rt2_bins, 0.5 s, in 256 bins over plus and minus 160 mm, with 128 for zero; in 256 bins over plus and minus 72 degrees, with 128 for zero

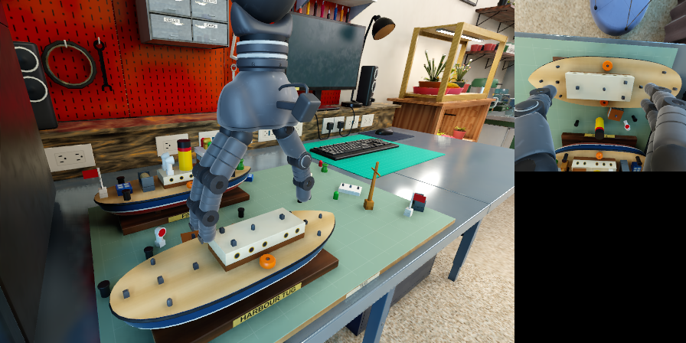R 577 -78 1001, -2 0 -100, -11 99 0, 152, tips 0 -88 177, 15 86 178, -15 86 178. Camera 300 76 1174, 82 -44 -36, -47 -88 3

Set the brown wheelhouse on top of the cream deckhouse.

0 144 139 142 127 128 149 62 128 140 128 128 110 128 128 109 128
